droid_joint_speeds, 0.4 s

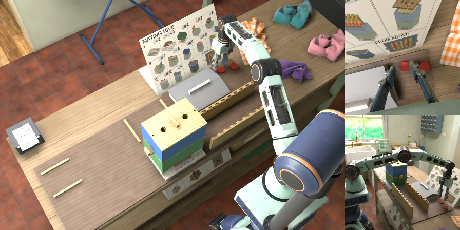R joints 23 66 9 43 -9 70 -16, 677 -226 927, 0 0 -100, 1 -100 0, 46. Torso joints 404. Base. Camera -150 660 2403, 41 -30 -86, -57 -82 2

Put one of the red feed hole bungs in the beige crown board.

[0.04, 0.00, -0.01, 0.13, 0.00, -0.14, -0.02, 0.66, 0.000, 0.000, 0.000, 0.000]
